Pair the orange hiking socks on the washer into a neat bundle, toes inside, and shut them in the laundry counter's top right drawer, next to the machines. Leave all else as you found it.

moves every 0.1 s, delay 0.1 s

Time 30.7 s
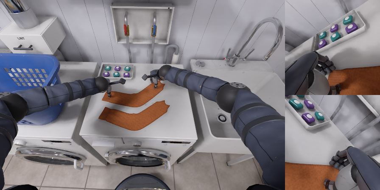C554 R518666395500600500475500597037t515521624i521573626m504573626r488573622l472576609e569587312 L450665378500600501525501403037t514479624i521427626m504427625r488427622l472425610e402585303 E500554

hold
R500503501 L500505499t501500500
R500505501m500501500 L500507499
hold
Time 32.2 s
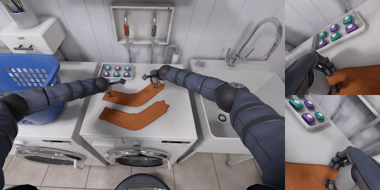C554 R518666395500600500475500597029t515523624i521566625m504568625r488566622l472570609e569587312 L450665379500600500525501403026t515475624i521435626m504433625r488434622l472431610e402585303 E500554

Rt500504500i500495500m500496500r500495500l500494500 Lt500496500i500506500m500504501r500506500l500506500
Rt500505500i500495500m500496500r500495500l500494500 Lt500496500i500505500m500504501r500506500l501506500
Rt500505500i500495500m500496500r500495500l500494500 Lt500495500i500504500m500504500r500506500l501506500
Rt500505500i500495500m500496500r500494500l500494500 Lt500495500i500506500m500505500r500506500l500506500
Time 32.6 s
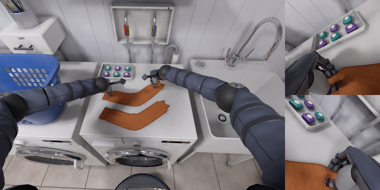C554 R518666395500600500475500597020t515527624i521560625m504563625r488560622l472563609e569587312 L450665379500600501525501403016t515471624i521442626m504439625r488441622l472438610e402585303 E500554

Rt500505500i500495500m500496500r500494500l500494500 Lt500495500i500505500m500505500r500506500l500506500
Rt500505500i500494500m500496500r500494500l500494500 Lt501495500i500506500m500504500r500506500l500506500
Rt500506500i500494500m500495500r500494500l501494500 Lt501495500i500506499m500504500r500506500l500506500
Rt500506500i500494499m500495500r500494500l501494500 Lt501495500i500506499m500504501r500505499l500506499
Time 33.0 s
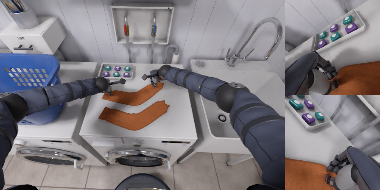C554 R518666395500600500475500597010t515532625i521554626m504558625r488553622l472555610e569587312 L450665379500600501525501403005t515466624i521448626m504444625r488449622l472446610e402585303 E500554

Rt500506500i500494499m500495500r500495499l501495500 Lt500494500m500504501
Rt500507500i500495499m500495500 L499504500t500493500i500504499m500505500
Rt500504499m500495500 Lt500498500m500506500r500501500
Rt500503499m500494500r500499500 Lt501489497i499506498m500503499
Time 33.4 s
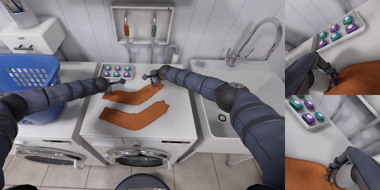C554 R518666395500600500475500597002t515535626i521550625m504553626r487548621l473550610e569587313 L450665379500600501525501403001t514465626i522449626m504449626r487452621l472451609e402585303 E500554

Rt501511497i499496498m500498498 Lt503476491i498513495m500506497
R501504500t502524492i499490496m500496497 Lt504464484i497518491m501508495
Rt504535485i498485493m501494495 Lt505462482i497520490m501510495
Rt504538482i497482491m501492495
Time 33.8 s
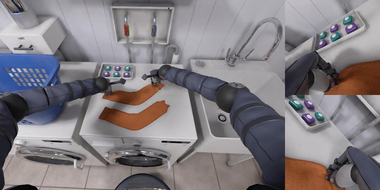C554 R518666395500600500475500597000t515535625i521548625m504551625r487547621l473549610e569587312 L450665379500600501525501403000t514464626i522450626m504450626r487453621l472451609e402585303 E500554

R500503501m501492496 L499503500
R500497501 L499498500e498495501
R500489501 L499490500
R500480501 L500481500m500510494
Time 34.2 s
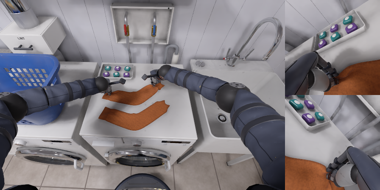C554 R518665394500600500475500597000t515537625i522550626m504550625r487547621l473549610e570586312 L450665378500600500525500403000t515463625i522450626m505449626r487453621l472451609e401584302 E500554

R501475500 L500475500
R501476499 L500477499
R500482499 L500483499
R500491500 L500491501
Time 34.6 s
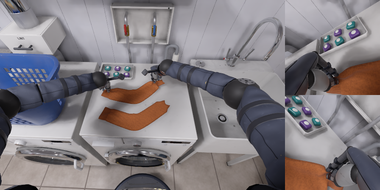C554 R518656395500600500475500597000t515537625i522550626m504550625r487547621l473549610e574582313 L449656378500600500525500403000t515463625i522450626m504449626r487453621l472451609e399581302 E500554

hold
L500500500
hold
hold
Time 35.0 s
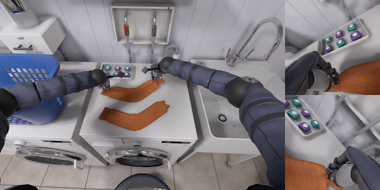C554 R518654395500600500475500597000t515537625i522550626m504550625r487547621l473549610e575581313 L450654378500600500525500403000t515463625i522450626m504449626r487453621l472451609e398580302 E500554

hold
hold
hold
R500495498499500499500e502494502 L500495499499500499500
R500489496498500499500e504490503 L500489497497501499500
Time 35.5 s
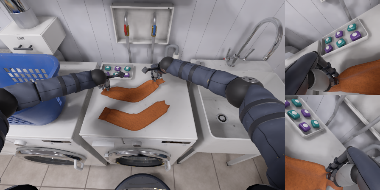C554 R518654394500600499475500597000t515537625i522550626m504550625r487547621l473549610e575580313 L450654378500600500525500403000t515463625i522450626m504449626r487453621l472451609e398579302 E500554

R500480493496501499500 L500481494495501499500
R501474490493502499500 L501474491493501499500e493482502
R501466489491502499500 L501466489491502498500e491477502
R501463487490501498500 L501462488490502498500
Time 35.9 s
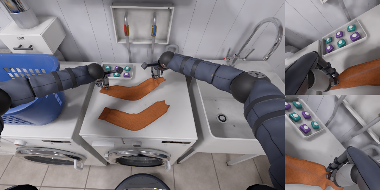C554 R518646392501600494476506597000t515537625i522550626m504550625r487547621l473549610e577576314 L450647375501600494524493403000t515463625i522450626m504449626r487453621l472451609e396575302 E500554

R501464483490501498500 L500464485490502498500
R501469478490502498500 L501469481490502498500
R502477471490502498500 L501477474490502498500
R503486464491501498500e515490497 L502486468491502498500
